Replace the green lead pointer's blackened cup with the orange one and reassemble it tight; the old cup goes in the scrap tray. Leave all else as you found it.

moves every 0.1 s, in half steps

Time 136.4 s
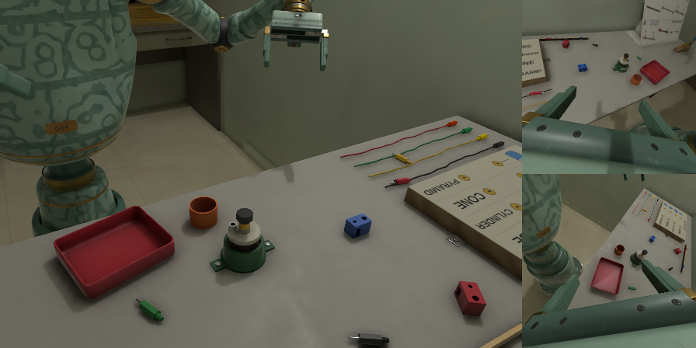C533 R423553361553566554585459467110e333553346 L522565454496557418400500504110e475571538

hold
B497497500
B491489500
B485480500
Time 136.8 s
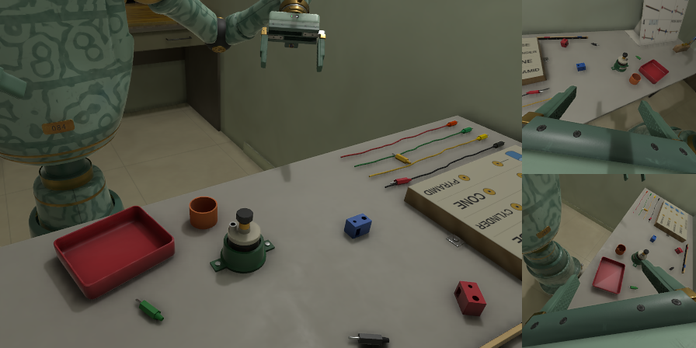C533 R420553362552566554585459468110e331553347 L519566454496557418400499504110e472571539

B481476501
R494498500 L494496500 B481476501
B485481500
L504502501 B492491500
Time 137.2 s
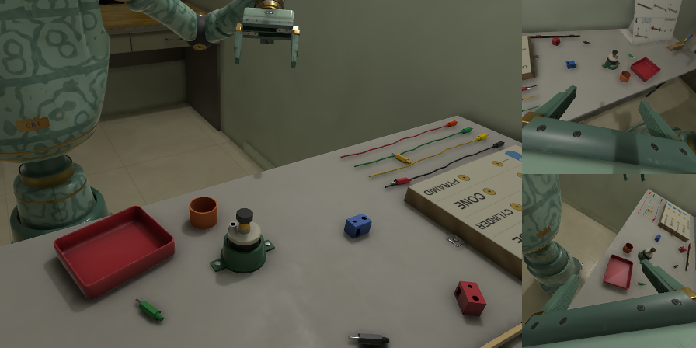C533 R406553363553566554585459468110e318553348 L505565456497557418400500504110e460571540

hold
hold
hold
hold
